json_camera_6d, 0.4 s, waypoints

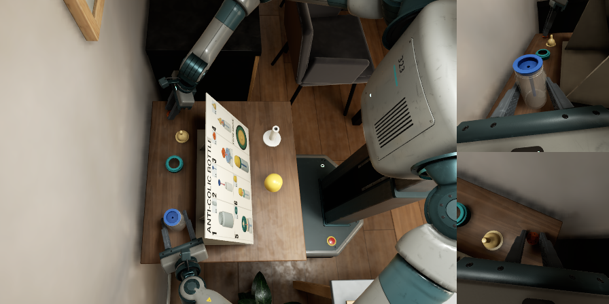R -219 -151 1159, -43 43 79, -28 -90 33, 33. L -173 216 994, -32 -59 74, 94 -31 15, 61. Base. Camera 1068, 4 -35 -94
{"right": {"position": [-0.219, -0.151, 1.159], "rotation": [-0.856, 0.080, -0.511, -0.281, -0.901, 0.330], "gripper": 0.033}, "left": {"position": [-0.173, 0.216, 0.994], "rotation": [-0.139, -0.743, -0.655, 0.937, -0.312, 0.154], "gripper": 0.061}, "base": [0.000, 0.000, 0.000]}

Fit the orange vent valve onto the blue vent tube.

{"right": {"position": [-0.218, -0.154, 1.150], "rotation": [-0.856, 0.080, -0.511, -0.281, -0.901, 0.330], "gripper": 0.007}, "left": {"position": [-0.173, 0.216, 0.994], "rotation": [-0.139, -0.743, -0.655, 0.937, -0.312, 0.155], "gripper": 0.055}, "base": [0.000, 0.000, 0.000]}
